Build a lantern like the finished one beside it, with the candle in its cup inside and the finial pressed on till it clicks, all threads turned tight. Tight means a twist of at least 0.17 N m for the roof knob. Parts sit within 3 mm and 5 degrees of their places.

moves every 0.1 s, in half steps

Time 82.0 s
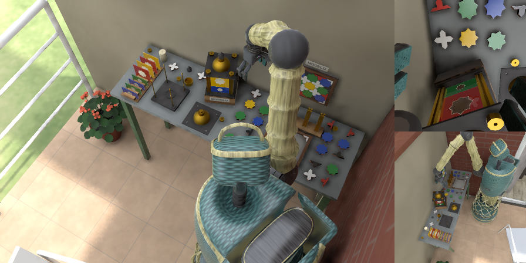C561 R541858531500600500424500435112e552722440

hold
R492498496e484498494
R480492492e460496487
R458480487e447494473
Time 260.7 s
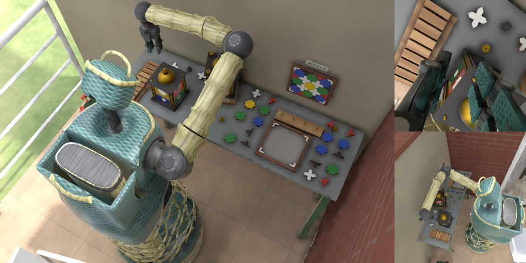C561 R426861576506600499597494475034e520790508

R461554594502474496500e431542561
R461554594501474494500e429542558
R460554592501474494500e427548557
R460554592502474496500
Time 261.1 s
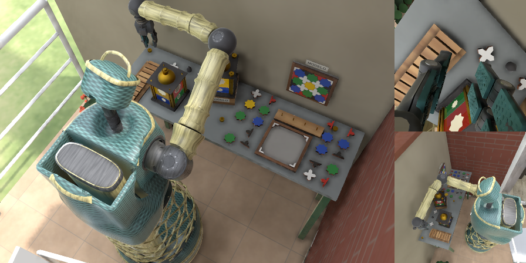C561 R417871596510600499599490494034e505800521

R463556590502472496500
R467552581502468496500
R471552571502468493500e437546534
R476560557502478496500e445548530
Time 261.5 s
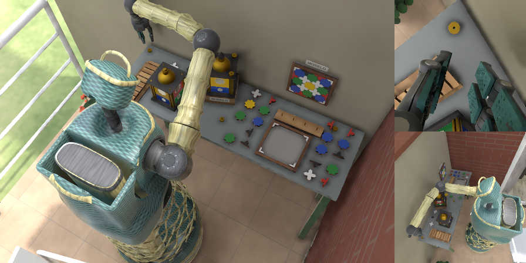C561 R410882613513599501598487516034e489810530

R480570546e457548523
R486578537e468550520
R491582525e475546517
R494570512e492540509
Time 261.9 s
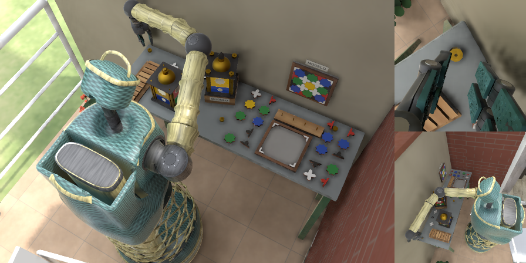C561 R407898621514599502597486520034e481820535

R498550504
R500526500
hold
hold
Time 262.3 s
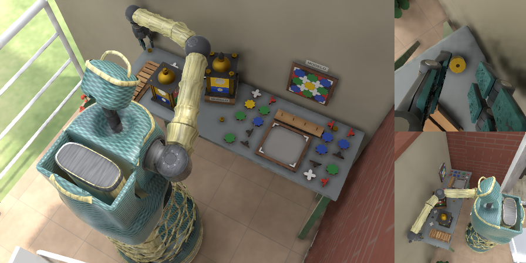C561 R406905622514599502597486519034e481824535

hold
hold
hold
R500514500
R500526500
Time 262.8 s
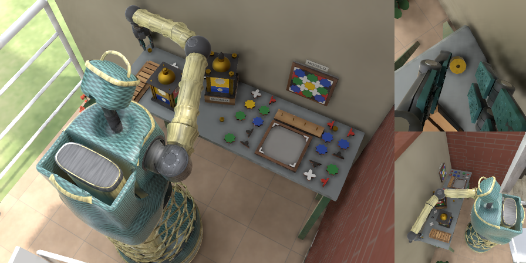C561 R407906622514599502597486519034e481824535

R500536500
R500538500e500522503
R500536500e500522503
R500528500e501518502
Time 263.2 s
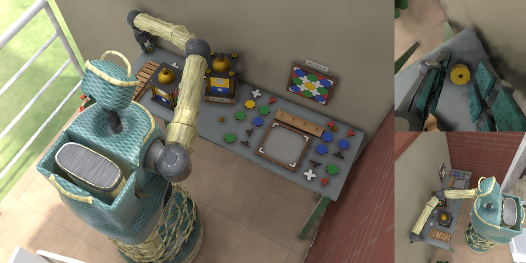C561 R407914622514599502597486519034e480829536

R500516500
hold
hold
R500500497502500499477
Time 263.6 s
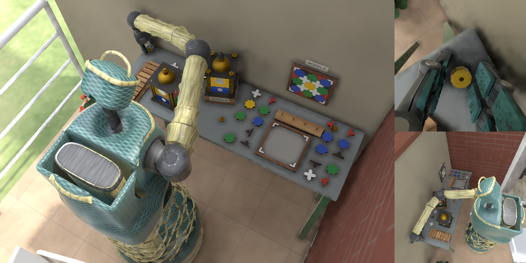C561 R407915622514599502597486519034e480830536

hold
R500502500
hold
hold
hold
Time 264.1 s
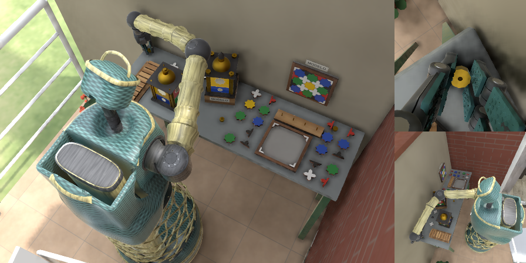C561 R407915622514599503597486519020e480829536

R500484500
R500464497
R504432489e514462492
R508410478498498501500e525448486
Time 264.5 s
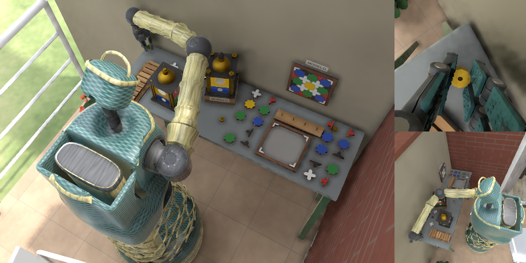C561 R407904620514599503597486520020e482825535

R519404462498494501500e546440477
R528412445497490502500e563444471
R535426427497484505500
R540434418495482507500
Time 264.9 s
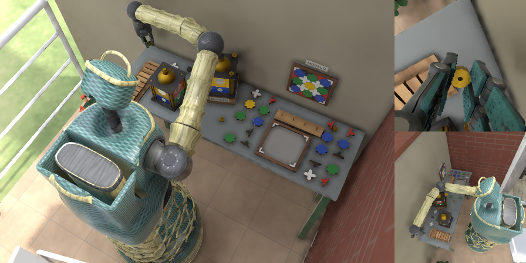C561 R413886607511599504595488529020e495812529

R541442412495482507500e588462454
R542444411495482507500e589470451
R542448411495482507500e585472449
R544446410495482506500e581476447
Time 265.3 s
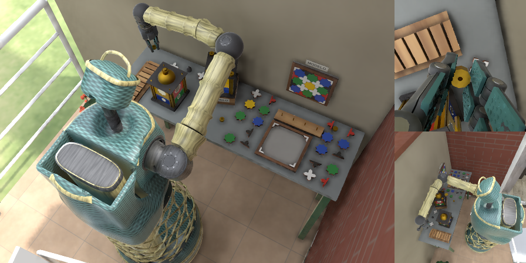C561 R422874588506600503591493541019e514804518

R542446411495482504500e575476444
R542448411495482504500e571476442
R539454416495482506500e568486444
R537466423495482506500e565498450
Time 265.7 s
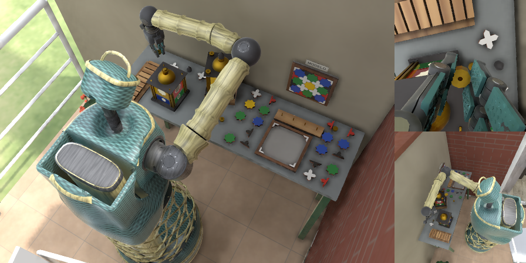C561 R430863572502600502586497552019e530799506

R527498441495488504500e549508465
R519526460
R510542480497498500500
R502538493
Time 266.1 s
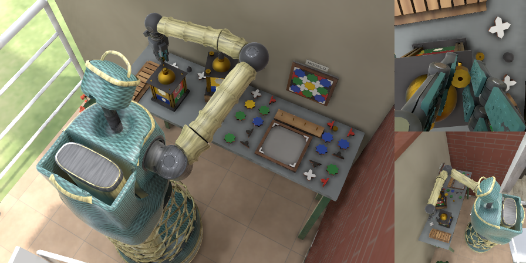C561 R435867563500600500582499557019e537801500

R500526497
hold
hold
hold
R500508500
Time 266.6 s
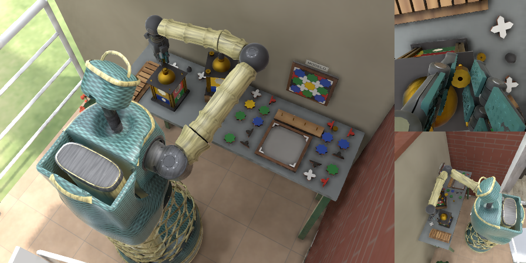C561 R435869562500600500582500557019e538802501

R498516501
R498520501
R500522500
R500520500e504516505
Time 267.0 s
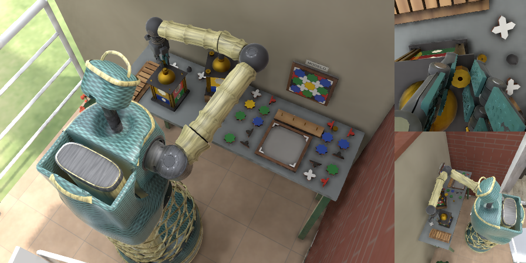C561 R435873562500600500582500557019e538803501

R500518500
hold
hold
hold
